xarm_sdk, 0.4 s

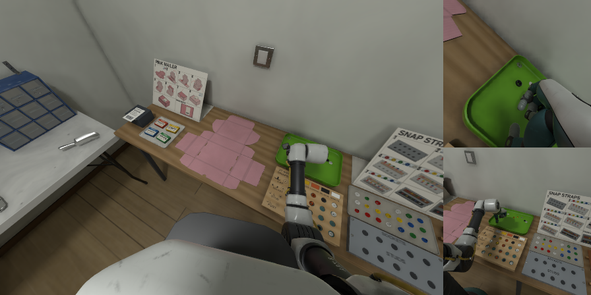R 552 -270 839, -1 1 -100, 99 -17 -1, 12, tips 17 27 107, 17 66 107, 6 43 74, -10 40 66, -22 40 59. Base. Camera 69 12 1498, 58 12 -80, 20 -98 0
arm.set_servo_cartesian([552.2, -269.6, 838.7, -179.6, -0.3, 80.3])
arm.set_gripper_position(111)
arm.move_thumb(17.0, 27.3, 106.5)
arm.move_index(17.4, 66.2, 107.3)
arm.move_middle(6.1, 43.3, 74.0)
arm.move_ring(-9.6, 40.5, 66.4)
arm.move_little(-21.7, 39.6, 58.8)
base.move(0.0, 0.0, 0.0)

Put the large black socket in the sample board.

arm.set_servo_cartesian([641.6, -279.8, 836.1, -179.6, -0.3, 74.4])
arm.move_index(17.3, 66.0, 107.2)
arm.move_middle(6.0, 43.2, 74.0)
arm.move_ring(-9.6, 40.5, 66.5)
arm.move_little(-20.7, 38.6, 59.8)
base.move(0.0, -0.1, 0.0)
